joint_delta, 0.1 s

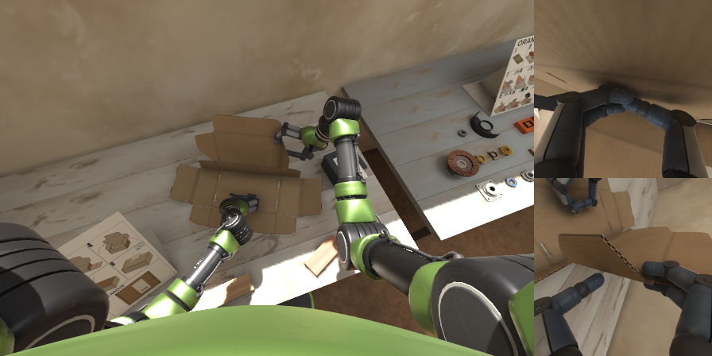R joints -4 16 89 21 -107 -67, 562 -30 184, 8 85 -52, 23 49 84, 47, tips 0 -32 129, 12 31 131, -12 33 131. L joints -32 -18 94 -50 -55 -36, 454 73 7, 62 -38 -68, 35 92 -18, 0, tips 0 6 127, 12 3 120, -12 -2 130. Torso joints 737. Base. Camera 93 2 902, 44 1 -90, 2 -100 0

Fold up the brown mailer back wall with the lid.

R525554452512444498501t500500500i500501500m500499500 L500503485493508513500t500503501i500489510m500500500 B500500500
